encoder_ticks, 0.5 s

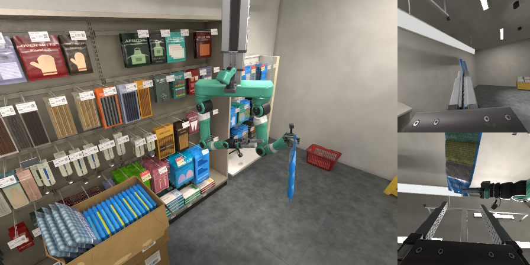R joints -57 -5 122 1 -7 -1, 249 186 1321, 51 78 36, -84 54 0, 80. L joints 55 4 137 -100 55 -41, 357 363 1406, 93 -9 35, -10 -100 0, 2. Torso joints 462. Base. Camera 1389 105 1940, -87 -22 -44, -23 97 -3
1399,1996,3441,2055,1974,2040,80,2671,2092,3611,912,2679,1578,2,462,0,0,2048

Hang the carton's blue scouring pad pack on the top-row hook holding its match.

1401,1995,3442,2069,1973,2026,80,2667,2090,3612,909,2674,1578,0,462,-95,25,2218
